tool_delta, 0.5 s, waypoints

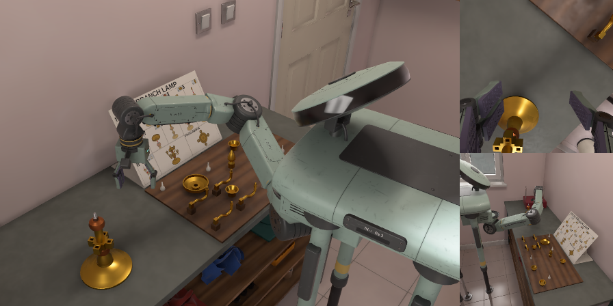R -263 887 1051, -1 100 0, 100 1 -9, 86. Base. Camera 1903, 1 59 81, 100 -2 0

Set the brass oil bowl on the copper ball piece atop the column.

R654603576499501490524 B500500500
